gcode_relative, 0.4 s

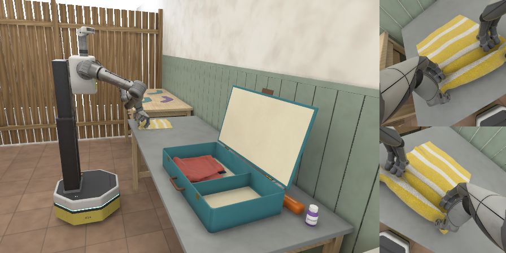R 480 -82 25, -27 6 -96, 96 6 -27, 36, tips 14 26 134, 25 78 135, 6 78 134, -12 77 131. L 476 90 26, -26 -7 -96, -97 3 26, 40, tips 14 -24 134, 23 -81 133, 6 -79 133, -12 -78 131. Base. Camera 185 -2140 685, 32 90 -30, 95 -32 5

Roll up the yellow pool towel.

T1 G91 G1 X0.0 Y0.0 Z0.0 A0.0 B0.0 C0.0 S23.1
T1 M100 (thumb) 0.6 4.3 -0.2
T1 M100 (index) 0.3 -5.2 -0.6
T1 M100 (middle) -0.2 -2.0 -0.1
T1 M100 (ring) 0.0 -2.6 0.1
T2 G91 G1 X0.0 Y0.0 Z0.0 A0.0 B0.0 C0.0 S42.1
T2 M100 (index) 1.4 2.4 1.8
T2 M100 (middle) 0.2 1.1 0.8
